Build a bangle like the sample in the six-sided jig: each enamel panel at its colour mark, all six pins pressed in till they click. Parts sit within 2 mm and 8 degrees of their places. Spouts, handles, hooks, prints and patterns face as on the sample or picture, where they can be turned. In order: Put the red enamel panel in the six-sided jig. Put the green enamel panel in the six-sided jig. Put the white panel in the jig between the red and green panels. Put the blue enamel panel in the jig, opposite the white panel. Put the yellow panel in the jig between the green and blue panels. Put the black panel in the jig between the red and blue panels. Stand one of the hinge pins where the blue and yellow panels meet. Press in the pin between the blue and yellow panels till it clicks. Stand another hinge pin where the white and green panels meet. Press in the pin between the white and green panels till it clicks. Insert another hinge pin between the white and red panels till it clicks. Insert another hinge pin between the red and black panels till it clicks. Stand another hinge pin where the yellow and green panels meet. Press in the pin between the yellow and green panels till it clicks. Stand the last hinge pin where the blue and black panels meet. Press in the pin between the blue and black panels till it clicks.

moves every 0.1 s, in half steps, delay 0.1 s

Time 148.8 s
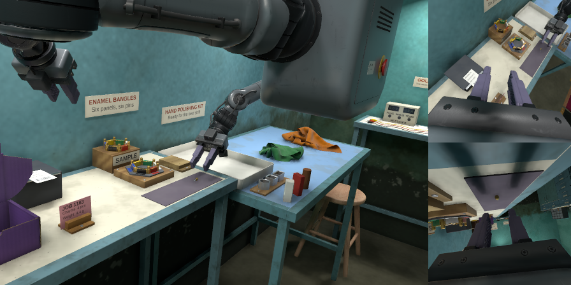C516 R495600512466553422592500460034e583520576 L422541442506568573600500492034e460494328

R494530490
R499524494
R499516498 L500500500
R500508500500500500485
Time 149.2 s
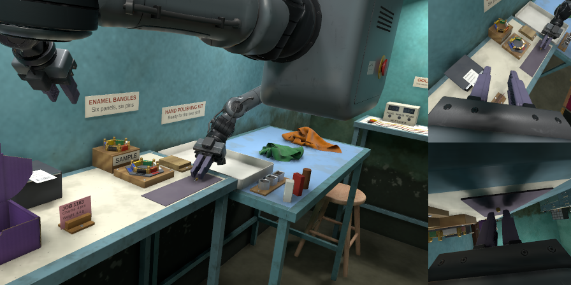C516 R494606510466553422592500460015e580524574 L422541442506568573600500492034e460494328

hold
hold
hold
hold
R496496500
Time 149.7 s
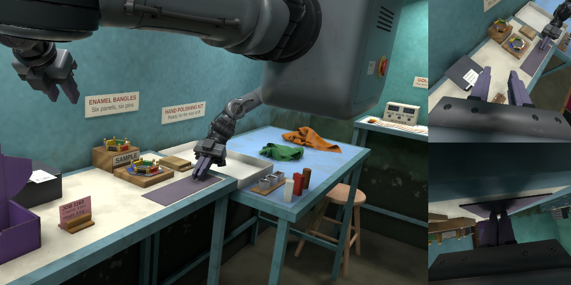C516 R494607510466553422592500460007e580524574 L422541442506568573600500492034e460494328

R494490501504500502500
R488482500510498508500
R483478498518494515500
R474474495530488524500
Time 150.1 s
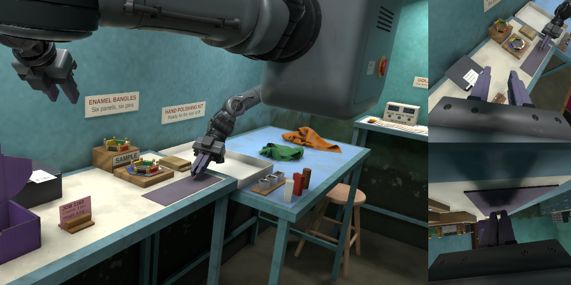C516 R492605509465555425592506462007e580523575 L422541442506568573600500492034e460494328

R465472492540484532500
R458472492546482535500e476472507
R455476491551480535500
R457478493550476531500
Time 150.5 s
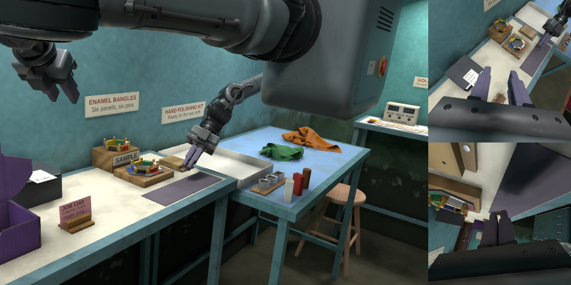C516 R484599508458568439590538480007e577518576 L422541442506568573600500492034e460494328

R458482492548476527500
R457484493550474526500
R455486491554472524500
R455488491556470520500e421470484
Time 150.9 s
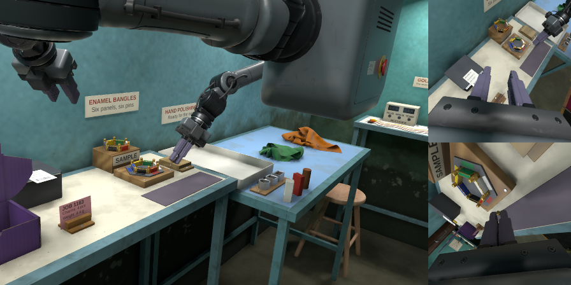C516 R475595506453578459580557517007e567514576 L422541442506568573600500492034e460494328

R455492491557470518500e414470476
R457494493555470514500
R458496492553470508500
R457498493554468505500
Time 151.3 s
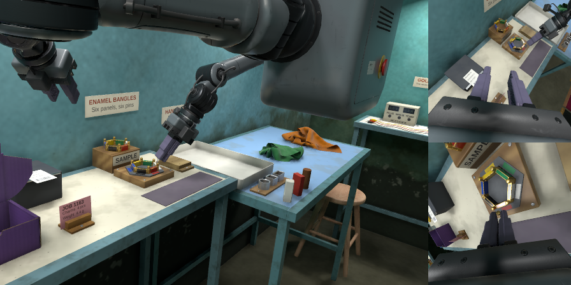C516 R465593505450585483564550558007e549508571 L422541442506568573600500492034e460494328

R454502492556468504500
R457504490556468500500
R460504491552470497500
R466506494542476496500
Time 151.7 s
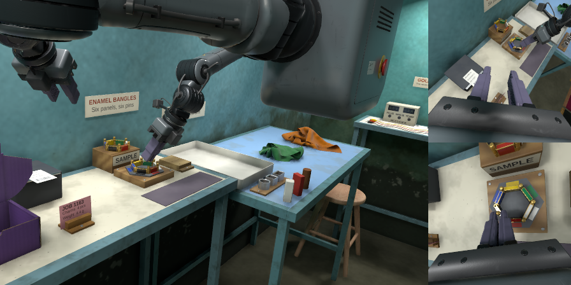C516 R455594503450586506545520587007e529503559 L422541442506568573600500492034e460494328

R476508495530482496500
R487510498520490498500
R493508500509496499500
hold
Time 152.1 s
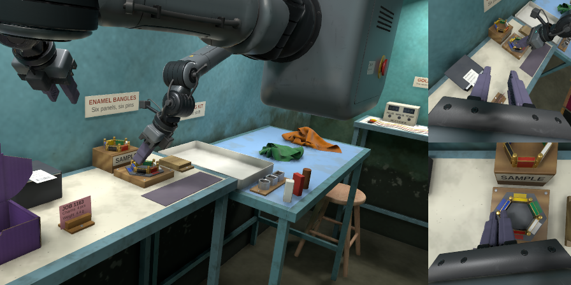C516 R450595502450585518535500594007e518501548 L422541442506568573600500492034e460494328

hold
R500500500500500500500
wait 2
R500504500
R502508499
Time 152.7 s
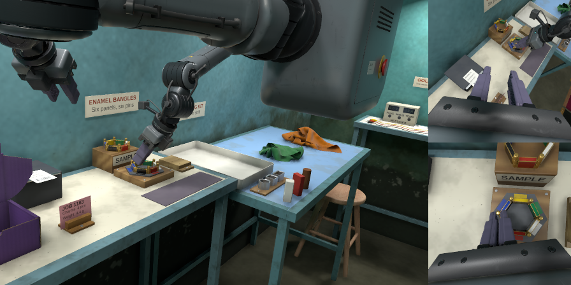C516 R450596502450585518534500594007e518501547 L422541442506568573600500492034e460494328

R502510499
R500508500
R500508500
R500508500
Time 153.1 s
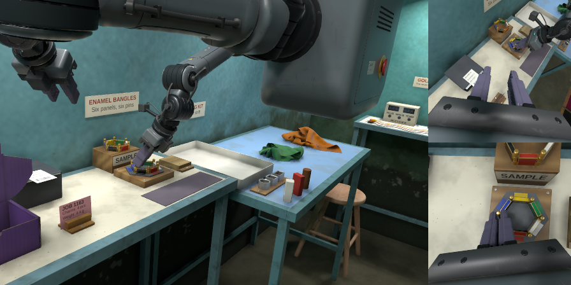C516 R450598502450585518534500594007e518502547 L422541442506568573600500492034e460494328

hold
R500502500
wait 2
R500500500500500500510
R500500500500500500507
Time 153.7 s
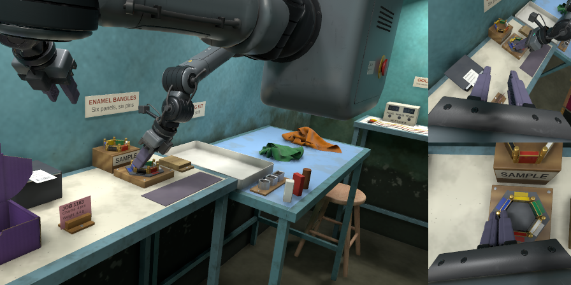C516 R450599502450585518534500594007e518503547 L422541442506568573600500492034e460494328

hold
hold
R498498501
R492494502
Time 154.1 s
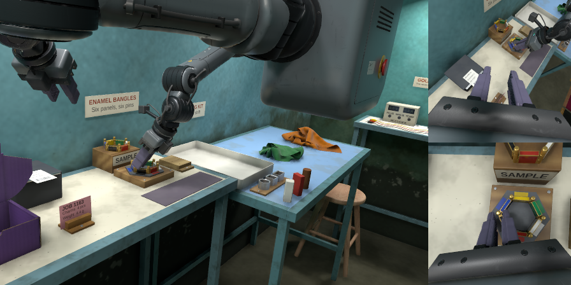C516 R450599502450585518534500594014e518503547 L422541442506568573600500492034e460494328

R487488505e496486498
R482486506
R481486507
R489490504
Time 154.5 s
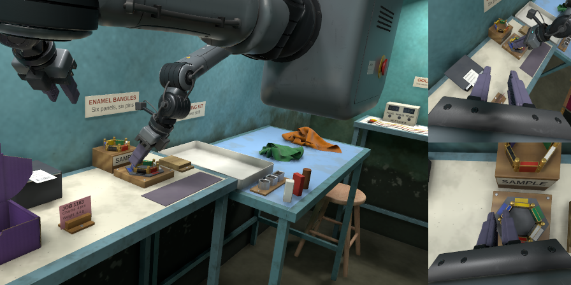C516 R447596503450585518534500594014e517501546 L422541442506568573600500492034e460494328

hold
R500500500
R500500500500500500486
hold
hold
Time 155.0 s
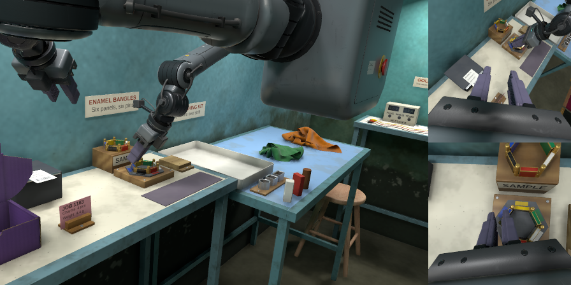C516 R446595503450585518534500594014e517500546 L422541442506568573600500492034e460494328

hold
R500502500
R500506500
R502510499
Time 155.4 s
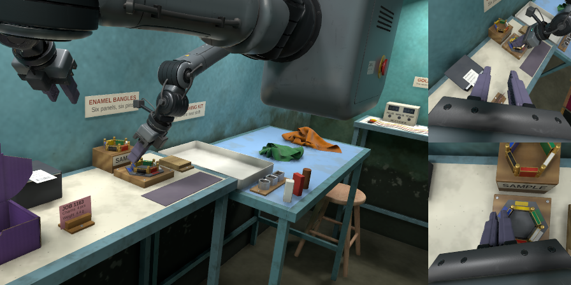C516 R446595504450585518534500594006e517500546 L422541442506568573600500492034e460494328

R502516499
R503518498
R504518500
R504516500
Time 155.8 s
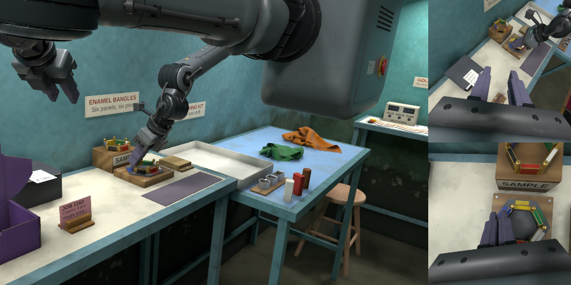C516 R446598504450584518534500594006e517502546 L422541442506568573600500492034e460494328

R504512500
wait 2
R502506499
R502502499501500497510
R500500500499500498507
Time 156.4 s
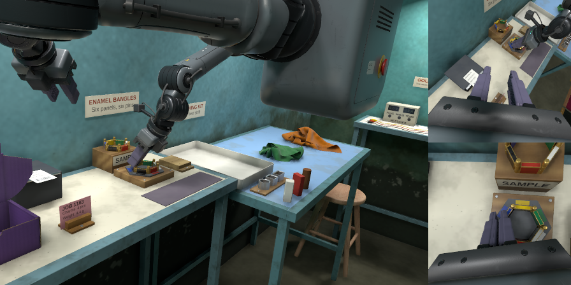C516 R446598504450584518534500594006e517502546 L422541442506568573600500492034e460494328

hold
hold
hold
R502494499
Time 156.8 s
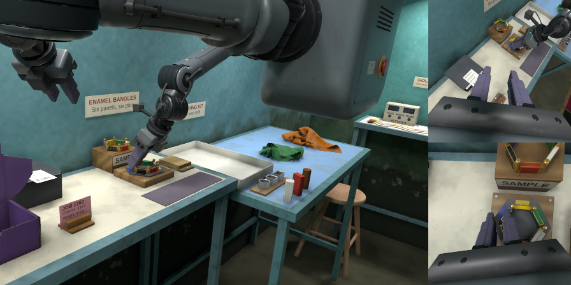C516 R446598504450585518534500594016e517502546 L422541442506568573600500492034e460494328

R502486499
R503472498
R511460496500500500540
R529444490502500499540
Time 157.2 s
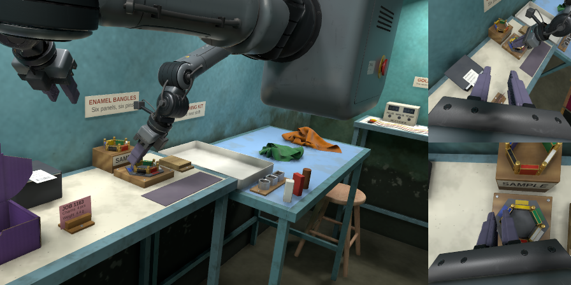C516 R447595503450585518534500594013e517500547 L422541442506568573600500492034e460494328

R545434485502500499540
R548438483500500500540e505460509
R546452484500500500540e502464503
R535468489500500500540e500472500
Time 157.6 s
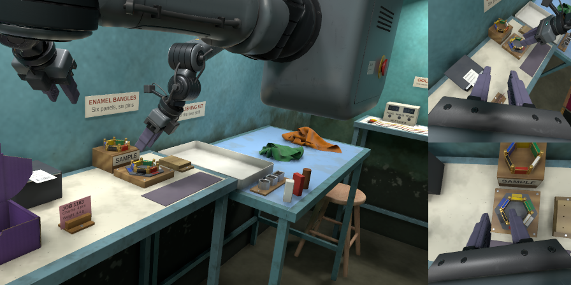C516 R455582500450585518534500594043e519492549 L422541442506568573600500492034e460494328

R521482492500500500533e500488500
R510494497e499496498
Re499498498
hold
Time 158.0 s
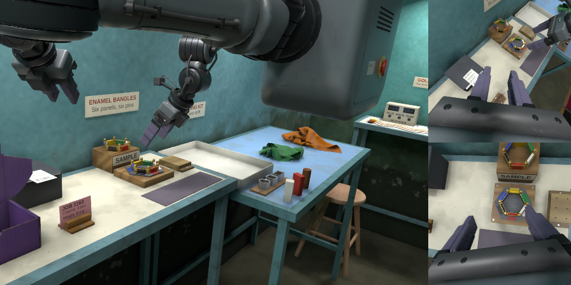C516 R461577498450585518534500594090e519489549 L422541442506568573600500492034e460494328

hold
hold
hold
hold
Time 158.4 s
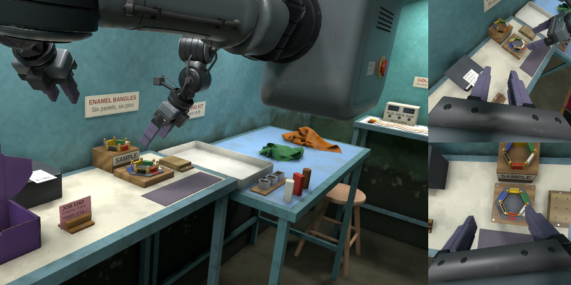C516 R461577498450585518534500594090e519489549 L422541442506568573600500492034e460494328

hold
hold
hold
hold
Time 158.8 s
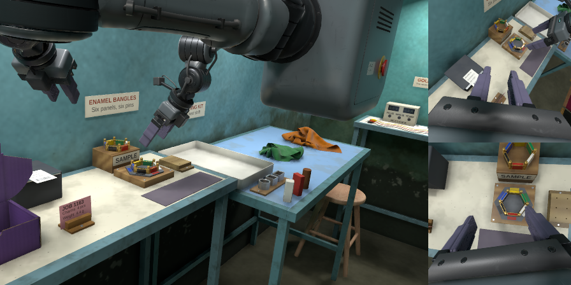C516 R461577498450585518534500594090e519489549 L422541442506568573600500492034e460494328

done
